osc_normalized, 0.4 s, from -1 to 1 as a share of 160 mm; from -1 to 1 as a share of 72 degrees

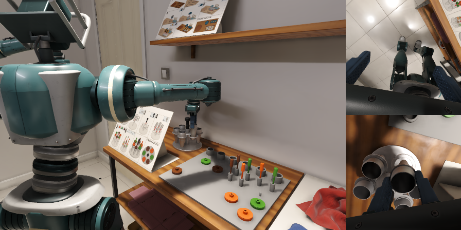R 484 -458 153, 0 0 -100, -97 25 0, 40. L 309 170 389, 0 0 -100, 0 -100 0, 110. Base. Camera -552 -432 511, 96 8 -28, 8 -100 -1

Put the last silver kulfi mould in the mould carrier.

[-0.001, -0.003, -0.234, 0.000, 0.000, 0.000, 0.45, 0.000, 0.000, 0.000, 0.000, 0.000, 0.000, -1.00, 0.000, 0.000, 0.000]
